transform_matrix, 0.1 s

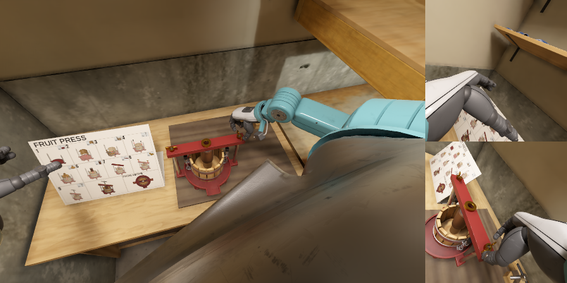R 324 -379 277, 0 0 -100, 100 9 0, 23, tips 19 20 124, 15 71 125, 6 43 74. L 433 120 489, 55 -77 -32, -81 -59 1, 96, tips 15 12 123, 21 -106 124, 4 -106 125. Base. Head -39 55. Camera 71 -46 802, 44 -36 -82, -63 -77 0
right matrix: -0.085 0.996 0.001 0.324 0.996 0.085 -0.003 -0.379 -0.003 0.000 -1.000 0.277; gripper: 0.023; thumb: 0.019 0.020 0.124; index: 0.015 0.071 0.125; middle: 0.006 0.043 0.074
left matrix: 0.192 -0.810 0.554 0.433 -0.256 -0.586 -0.769 0.120 0.947 0.006 -0.320 0.489; gripper: 0.096; thumb: 0.015 0.012 0.123; index: 0.021 -0.106 0.124; middle: 0.004 -0.106 0.125
base: 0.000 0.000 0.000
head: -0.686 0.961

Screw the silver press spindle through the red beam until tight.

right matrix: -0.040 0.997 0.071 0.332 0.998 0.043 -0.041 -0.397 -0.044 0.070 -0.997 0.301; gripper: 0.027; thumb: 0.015 0.018 0.124; index: 0.015 0.075 0.125; middle: 0.006 0.044 0.074
head: -0.685 0.961
